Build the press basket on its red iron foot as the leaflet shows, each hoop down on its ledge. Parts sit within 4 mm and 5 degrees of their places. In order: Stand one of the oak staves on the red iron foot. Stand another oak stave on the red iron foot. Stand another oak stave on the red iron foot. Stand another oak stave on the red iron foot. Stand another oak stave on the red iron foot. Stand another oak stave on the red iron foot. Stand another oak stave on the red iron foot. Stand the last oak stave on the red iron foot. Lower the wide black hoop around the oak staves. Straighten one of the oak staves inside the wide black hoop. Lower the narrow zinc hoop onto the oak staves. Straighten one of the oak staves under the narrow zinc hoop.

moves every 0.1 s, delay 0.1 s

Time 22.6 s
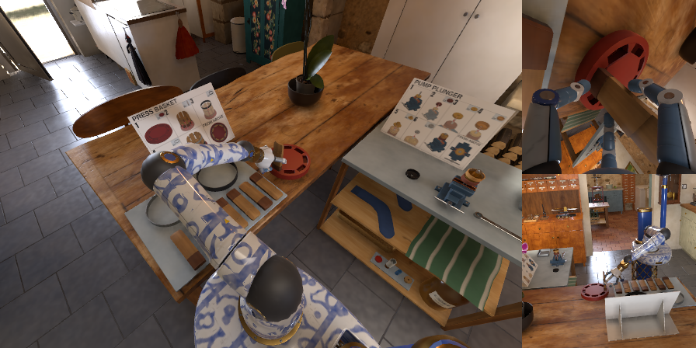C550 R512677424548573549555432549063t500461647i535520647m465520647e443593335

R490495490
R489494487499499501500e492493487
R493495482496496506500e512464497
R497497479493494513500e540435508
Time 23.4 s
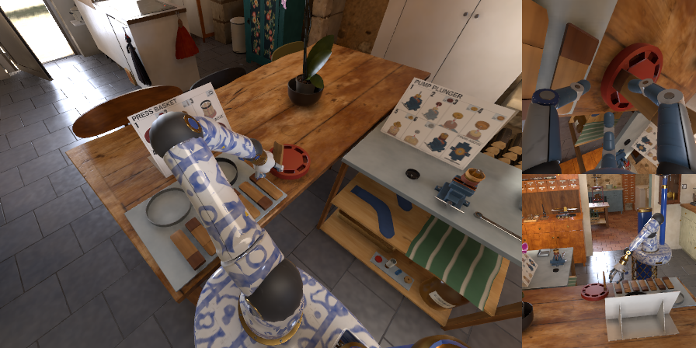C550 R506674411522587544570455555063t500461647i534520647m466520647e461564334

R499502491499517532500
R499502493499518531500e532496512
R499502494499518530500
R499502496499519530500
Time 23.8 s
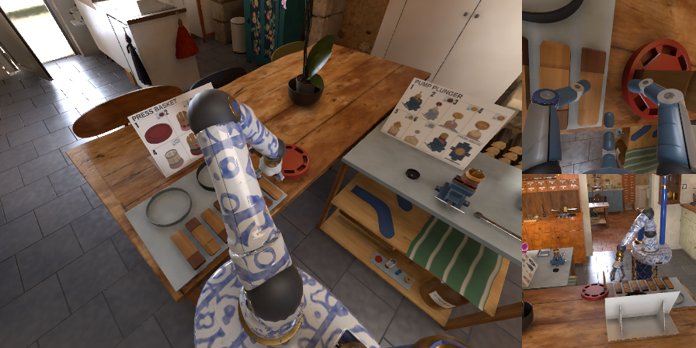C550 R504675407487590541595499532063t500461647i534520647m466520647e481557340

R500502497498520529500
R500502497497521529500
R499501497496521528500
R499501497494521528500
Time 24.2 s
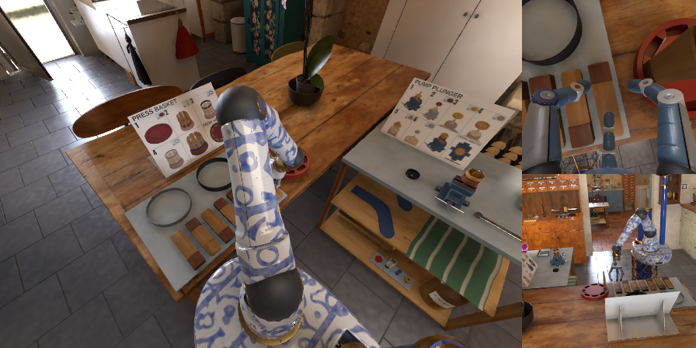C550 R503675405466582545593535507063t500461647i534520647m466520647e490559343

R499501498493521527500
R498500499492521526500
R498501500492520524500
R499503500492518521500
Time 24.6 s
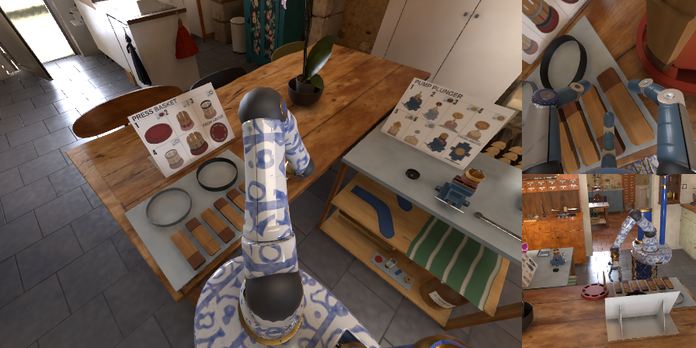C550 R502674405450570551569567475063t500461647i534520647m466520647e500561347

R499506500494513515500
R499508500497507509500
R500507500
hold
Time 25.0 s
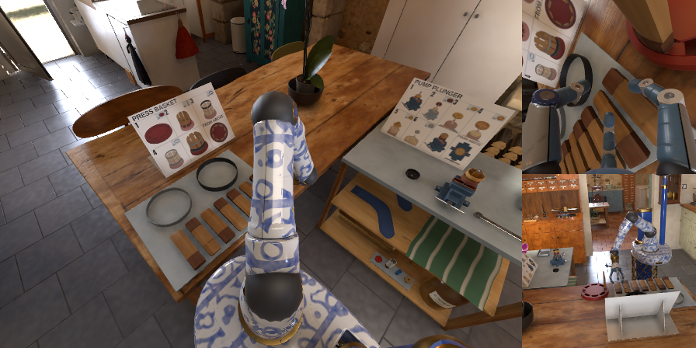C550 R501677405445563555546578456063t500461647i534520647m466520647e505565350

R500500500500500500500
hold
hold
R498505499499500500500e495504503
R496511499
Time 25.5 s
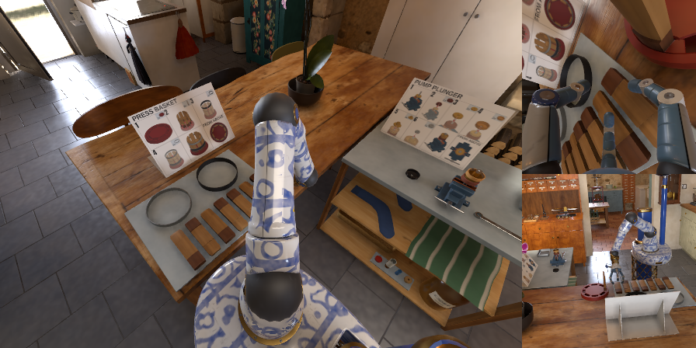C550 R501677405445563555545578456063t500461647i534520647m466520647e506566350

R496516500
R499518500
R500515499
R500511499
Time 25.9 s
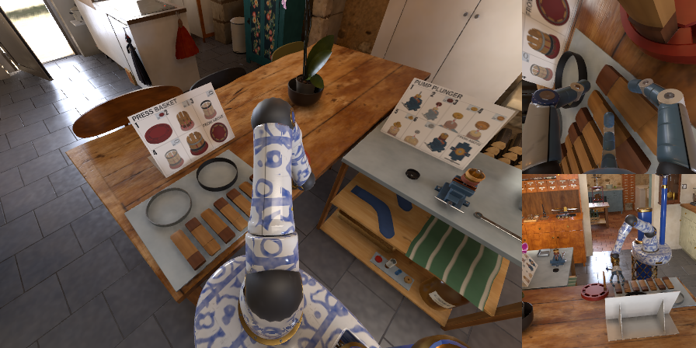C550 R500685405445563554544578455063t500461647i534520647m466520647e505572354

R502506501
R503505504
R503504505
R504503505m500506501
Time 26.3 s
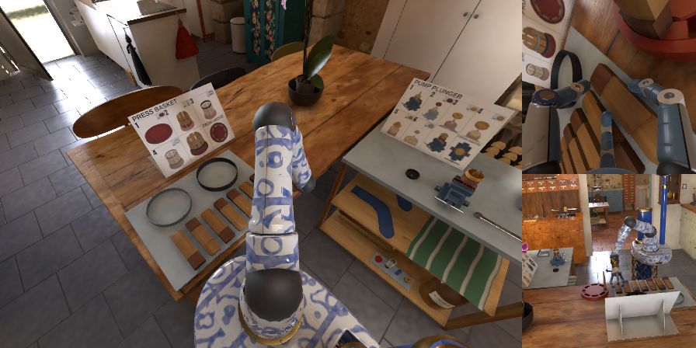C550 R501687406444563554544577455062t500461647i534520647m465514646e506574355

R504503505m500507501
R504504505
R502504502m500508501
R500502500m501506501
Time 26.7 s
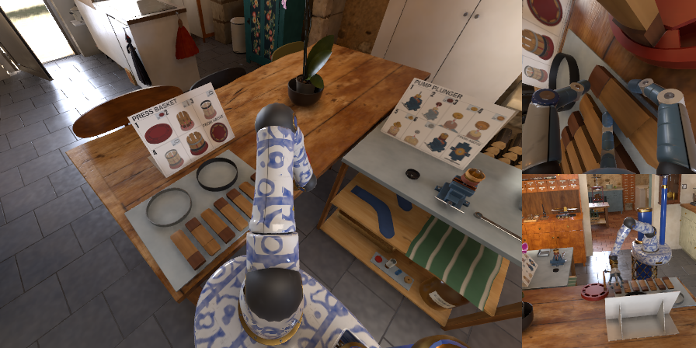C550 R502688407445563554544577455063t500461647i534520647m465519647e507575355

R499501499
hold
Rm501507500
Rm500507500
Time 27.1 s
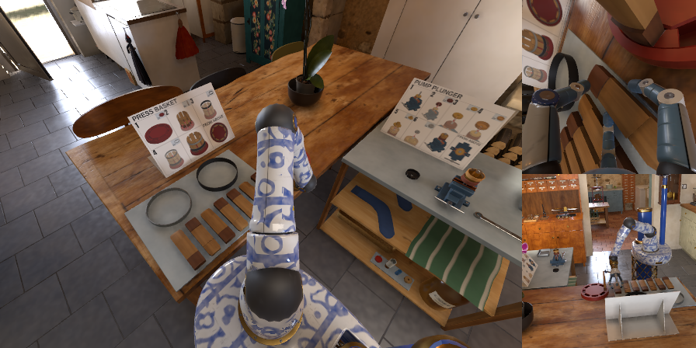C550 R502688407445563554544578455062t500461647i534520647m466519647e507576356

Rt500504500i498499500m503502500
R500501499t500509500i493496500m508497500
R499501499500500500500t500512500i490494500m511495500
R499501499t500506500i491495500m499501500
R499501499t500501499i498500499m502500499
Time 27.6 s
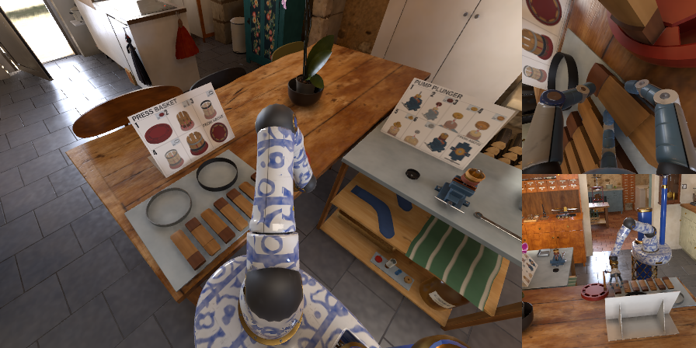C550 R502688407445563554544578455049t500471647i531516647m470516647e507576356

Rt500503498i492497497m508497497
R499499499t500510496i484493494m517492495
R499492500t500516494i476489490m523488491
R500484500500499499500i476489490m522490491
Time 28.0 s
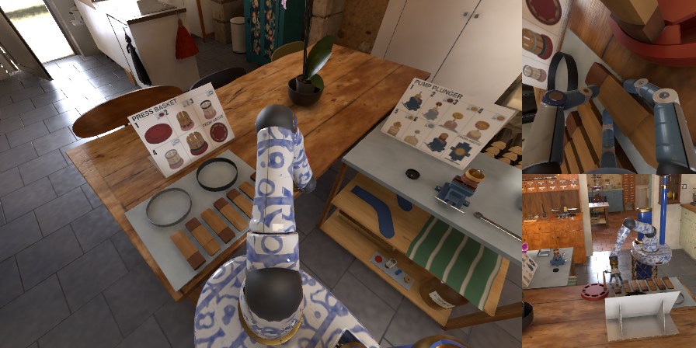C550 R502688407445563554544578455042t500478644i530514646m471512646e507576356

R504479499501494495500t500506497
R509476499503488491500t500501500
R514478498506481486500t500499500i478496492m522496492
R518482497508476482500t500498501i479496493m521497493
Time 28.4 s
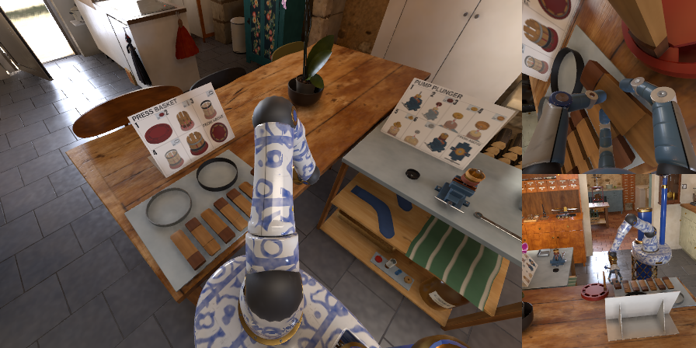C550 R505678406445568548561573468033t500487640i530509645m471508645e505567351

R519486497509473481500i480497493m520497493
R518487497509472481500
R517488497510472481500i479496493m521497493e494495496
R516489498511472482500e495495497
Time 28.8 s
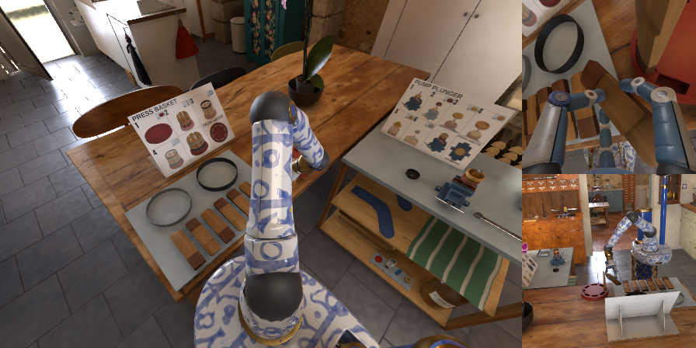C550 R513674404448576538583556502034t500485641i530509645m471508645e504564349

R514490499512472483500e498495497
R513491500513472484500e499495497
R512492500514472484500
R512493501514473484500
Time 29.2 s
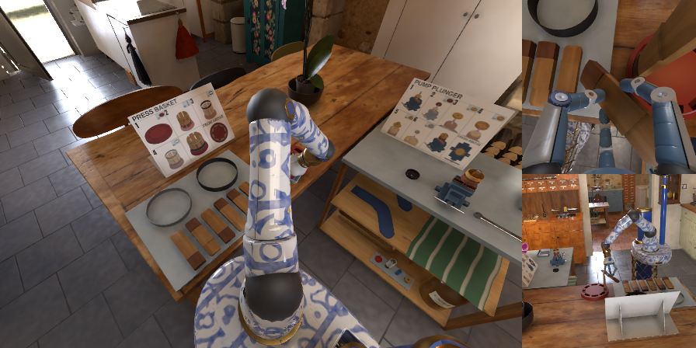C550 R519670403453582533584529547034t500485641i530509645m471508645e503562348

R512493503515474484500
R512494503517474484500
R511494504518475484500
R509494504518476483500
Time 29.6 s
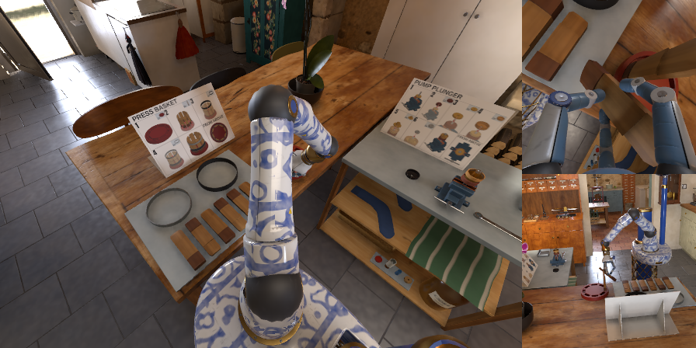C550 R524667404460584537561495579034t500485641i529509645m471508645e504559345

R508494505519478482500
R508494506521480481500
R507494506521483479500e497491492
R505494507521487477500e491492492
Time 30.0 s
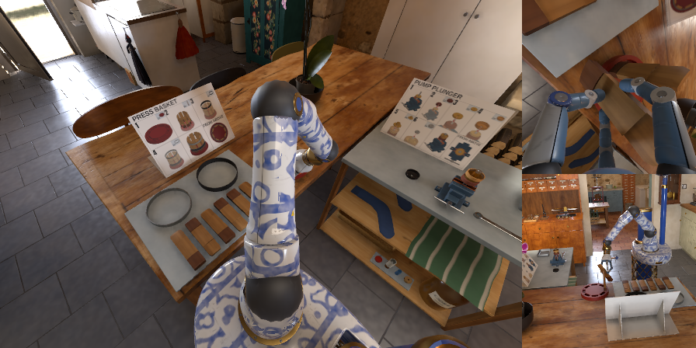C550 R528665408469580551528457586034t500485641i529508645m471508645e505556342

R502496509518495476500e481494493
R500498509514502477500
R499503509508504483500
R499506508504504490500
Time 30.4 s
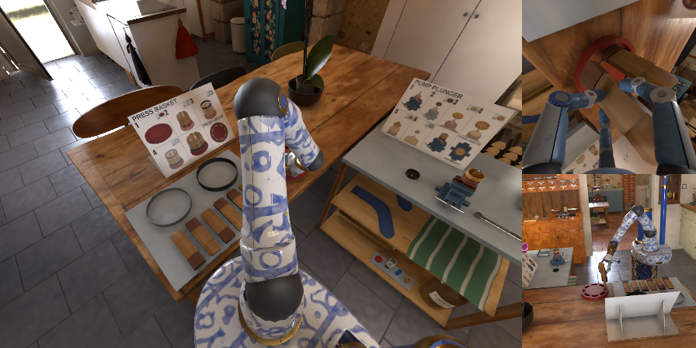C550 R530663412491572568504432573034t500485641i530508645m471507645e498553340

R499505506502503495500i479497493
hold
hold
hold
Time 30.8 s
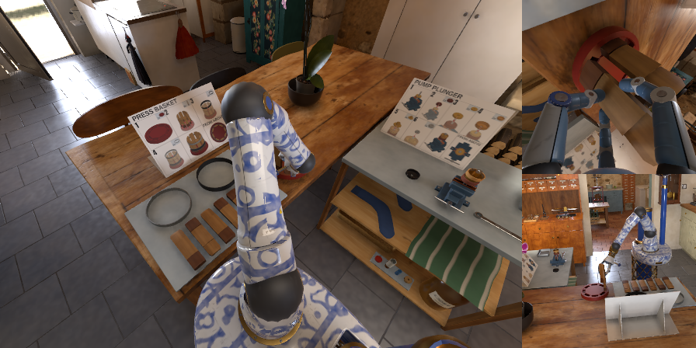C550 R530665414498571570502430571034t500485641i530508645m471507645e492556341

R500502505
R500505511
R500507513500499501500
R500508510
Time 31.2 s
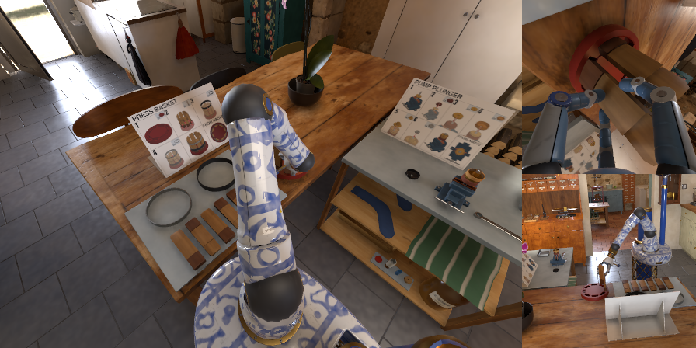C550 R530667418498571570502430571034t500485641i530508645m471507645e492558344

R500508506
R500508502
R500508500
R500509500
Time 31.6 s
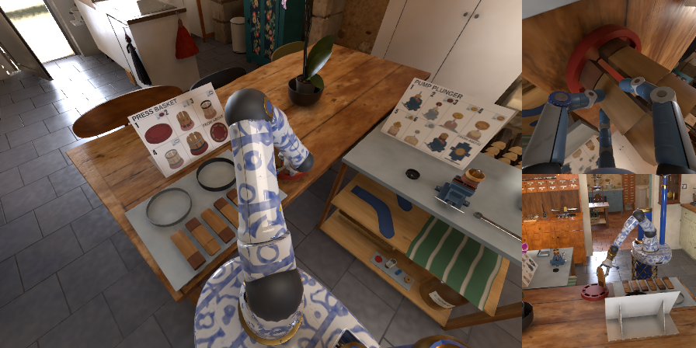C550 R530670420497571570502430571034t500485641i530508645m471508645e492561346

R500508500
R500507499
R500504499
hold
